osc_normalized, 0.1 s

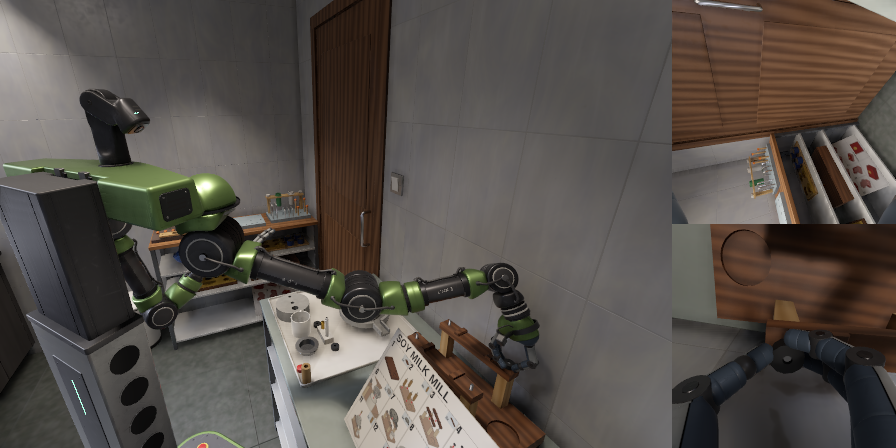R 380 -891 173, 1 1 -100, 41 91 1, 14, tips 0 -17 142, 12 9 144, -12 21 146. L 598 58 191, 90 -28 -33, -30 14 -94, 126, tips 0 103 127, 12 -102 129, -12 -102 129. Base. Camera -381 -786 805, 83 43 -36, 46 -89 -1

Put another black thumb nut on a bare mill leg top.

[-0.004, -0.001, 0.000, 0.001, -0.005, -0.032, 1.00, 0.000, 0.000, 0.000, 0.000, 0.000, 0.000, 0.000, 0.013, 0.007, 0.000, 0.000, 0.000, 0.000, 0.000, 0.000, -1.00, 0.000, 0.000, 0.000, 0.000, 0.000, 0.000, 0.000, 0.000, 0.000, 0.000, 0.000, 0.000]
